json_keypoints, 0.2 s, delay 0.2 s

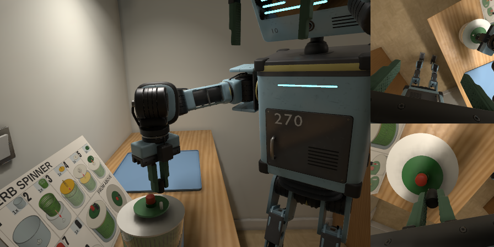R 561 -201 197, -1 0 -100, -99 12 1, 20. L 486 31 530, 1 0 -100, 0 -100 0, 110. Base. Camera 915 214 493, -72 -65 -25, -66 75 -5
{"right": {"points": [562.1, -200.4, 317.5, 580.6, -203.0, 197.3, 541.3, -198.3, 197.7]}, "left": {"points": [484.7, 30.8, 650.0, 485.8, -34.2, 530.0, 485.7, 95.8, 530.0]}, "base": [0.0, 0.0, 0.000]}

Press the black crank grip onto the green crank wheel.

{"right": {"points": [569.4, -191.9, 315.1, 579.7, -192.4, 195.0, 558.5, -189.8, 195.1]}, "left": {"points": [484.5, 30.3, 650.2, 485.6, -34.7, 530.2, 485.5, 95.3, 530.2]}, "base": [0.0, -0.1, 0.000]}
